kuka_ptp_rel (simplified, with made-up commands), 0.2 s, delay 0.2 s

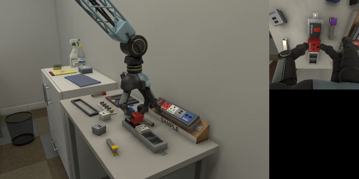R joints 14 51 1 85 -2 42 -3, 813 -183 91, 3 -1 -100, 99 -17 3, 35, tips 0 -30 176, 30 98 175, 0 28 178, -30 102 174. Torso joints 528. Camera 288 -789 459, 62 72 -32, 76 -65 -1

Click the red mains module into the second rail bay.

PTP_REL {A1 -0.04, A2 0.09, A3 -0.06, A4 -0.08, A5 0.01, A6 0.06, A7 0.11}
GRIP(20.2)
